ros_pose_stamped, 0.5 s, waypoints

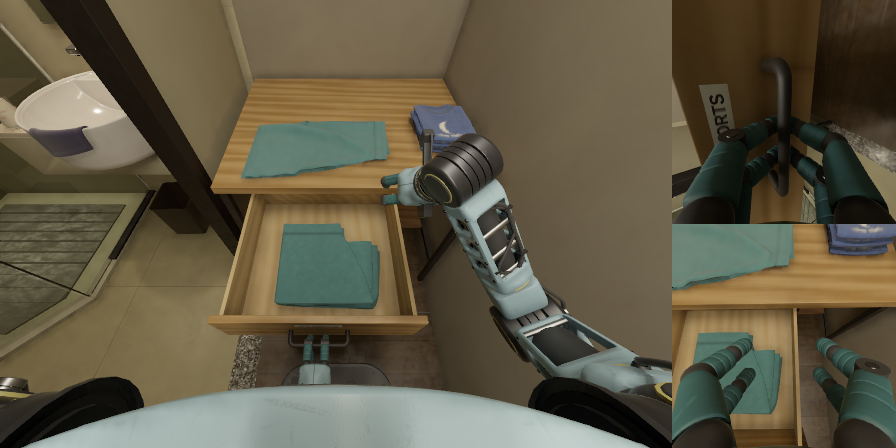R 471 -151 310, 58 0 -82, 0 -100 0, 65, tips 19 -41 131, 19 41 131, -19 41 131, -19 -41 131. L 226 43 46, 87 0 -50, -50 1 -87, 0, tips 19 3 129, 19 -5 130, -19 -4 130, -19 3 130. Base. Head 0 55. Camera 125 -1 693, 57 0 -82, 0 -100 0
right_pose: {position: {x: 0.4715, y: -0.1506, z: 0.3103}, orientation: {x: -0.953, y: 0.002, z: -0.303, w: 0.001}}
right_gripper: {position: 0.0655}
right_thumb: {thumb_x: 0.0186, thumb_y: -0.0408, thumb_z: 0.1313}
right_index: {index_x: 0.0186, index_y: 0.0408, index_z: 0.1310}
right_middle: {middle_x: -0.0186, middle_y: 0.0411, middle_z: 0.1311}
right_ring: {ring_x: -0.0186, ring_y: -0.0409, ring_z: 0.1312}
left_pose: {position: {x: 0.2264, y: 0.0432, z: 0.0461}, orientation: {x: -0.610, y: 0.614, z: -0.354, w: 0.356}}
left_gripper: {position: 0.0000}
left_thumb: {thumb_x: 0.0187, thumb_y: 0.0025, thumb_z: 0.1288}
left_index: {index_x: 0.0186, index_y: -0.0045, index_z: 0.1300}
left_middle: {middle_x: -0.0186, middle_y: -0.0043, middle_z: 0.1295}
left_ring: {ring_x: -0.0186, ring_y: 0.0034, ring_z: 0.1302}
base: {forward: 0.0000, left: 0.0000, turn_left: 0.000}
head: {pan: 0.000, tilt: 0.960}

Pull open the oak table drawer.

right_pose: {position: {x: 0.4711, y: -0.1503, z: 0.3105}, orientation: {x: -0.953, y: 0.002, z: -0.303, w: 0.001}}
right_gripper: {position: 0.0657}
right_thumb: {thumb_x: 0.0186, thumb_y: -0.0410, thumb_z: 0.1313}
right_index: {index_x: 0.0186, index_y: 0.0415, index_z: 0.1314}
right_middle: {middle_x: -0.0186, middle_y: 0.0410, middle_z: 0.1315}
right_ring: {ring_x: -0.0186, ring_y: -0.0413, ring_z: 0.1312}
left_pose: {position: {x: 0.2144, y: 0.0441, z: 0.0477}, orientation: {x: -0.610, y: 0.614, z: -0.355, w: 0.354}}
left_thumb: {thumb_x: 0.0181, thumb_y: -0.0242, thumb_z: 0.1090}
left_index: {index_x: 0.0186, index_y: 0.0354, index_z: 0.0925}
left_middle: {middle_x: -0.0186, middle_y: 0.0348, middle_z: 0.0931}
left_ring: {ring_x: -0.0186, ring_y: -0.0368, ring_z: 0.0915}
base: {forward: 0.0001, left: 0.0000, turn_left: 0.000}
